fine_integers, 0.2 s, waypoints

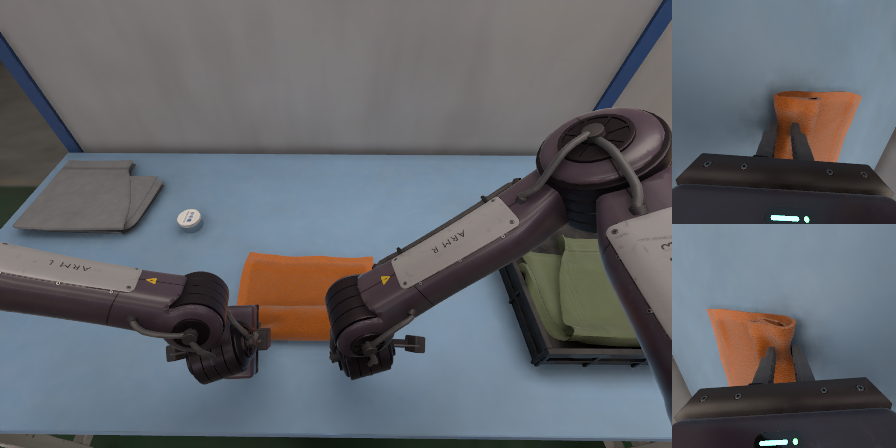R 399 -32 22, 48 2 -87, -87 -4 -48, 23. L 396 159 22, 49 2 -87, 87 4 49, 20. Base. Head 0 49. Camera 133 1 647, 66 0 -75, 0 -100 0
39911,-3169,2183,-19815,18841,-4872,2315,39554,15899,2225,18945,19829,5173,1956,0,0,0,5,8512

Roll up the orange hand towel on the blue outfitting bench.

40031,-3225,2060,-19504,18545,-5326,2013,39634,15940,2230,18608,19511,5579,1772,15,15,-1,15,8512
